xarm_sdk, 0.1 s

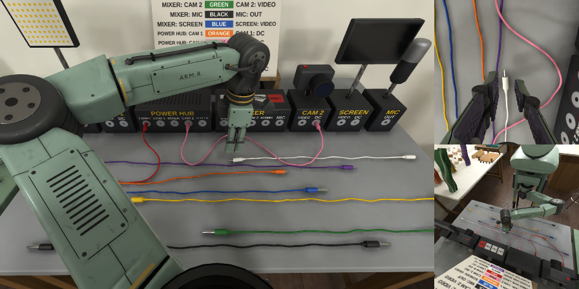R 653 -44 898, 0 6 -100, 100 6 0, 24. Base. Head 0 46. Camera 236 0 1321, 70 0 -72, 0 -100 0
arm.set_servo_cartesian([653.1, -44.2, 897.7, 179.9, -3.3, 93.5])
arm.set_gripper_position(169)
base.move(0.0, 0.0, 0.0)
head.move(-0.1, 45.9)

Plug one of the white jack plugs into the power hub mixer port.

arm.set_servo_cartesian([650.5, -52.7, 892.5, 180.0, -2.9, 96.9])
head.move(-0.1, 45.8)
